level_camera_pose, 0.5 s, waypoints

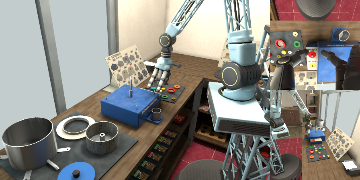R 184 581 1209, -3 100 -3, -56 -4 -83, 40, tips 0 -33 175, 30 120 161, 0 30 177, -30 125 157. Base. Camera 755, 1 46 89, 100 -1 0
R546645552497600497444496417040t500500500i500500500m500500500r500500500 B500500500

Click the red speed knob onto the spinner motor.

R557654597497600499418497443040t500500501i500505496m500500501r500501499
